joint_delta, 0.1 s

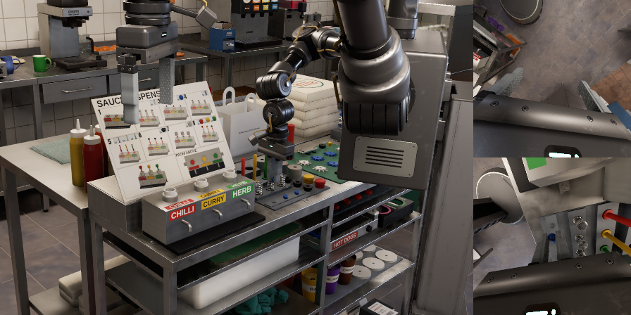R joints 91 51 -123 126 -62 -18 -81, 374 -336 92, 1 0 -100, 87 -49 0, 15. L joints -6 142 9 102 -75 50 117, 386 500 523, 0 0 -100, 0 100 0, 110. Torso joints 920. Base. Camera 23 1252 746, 27 -90 -34, -95 -30 3

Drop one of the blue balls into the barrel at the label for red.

R563432532521451573600497 L497502498496502502498500 B500500500
